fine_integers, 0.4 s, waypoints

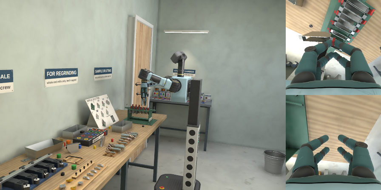R 495 -276 135, 0 0 -100, 20 -98 0, 21, tips 18 -19 131, 19 19 131, -19 19 131, -19 -19 131. L 416 -13 271, -4 9 -100, 45 -89 -10, 0, tips 19 7 129, 19 -8 131, -19 -5 130, -19 5 130. Base. Camera -310 2284 623, 30 -94 -14, -95 -31 5
49459,-27576,13494,31210,3228,-57,2145,1806,-1887,13082,1857,1878,13107,-1857,1878,13139,-1857,-1892,13108,41620,-1251,27101,-29608,-7098,349,0,1878,748,12941,1857,-781,13061,-1857,-487,13001,-1857,454,13011,0,0,0

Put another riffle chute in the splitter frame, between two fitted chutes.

49461,-27597,13487,31218,3230,-60,2224,1805,-1882,13085,1857,1912,13116,-1857,1868,13144,-1857,-1911,13060,42486,-8304,25126,-30192,-945,55,46,1875,-1462,11716,1857,2621,10518,-1857,2755,10492,-1857,-2761,10470,3,0,1
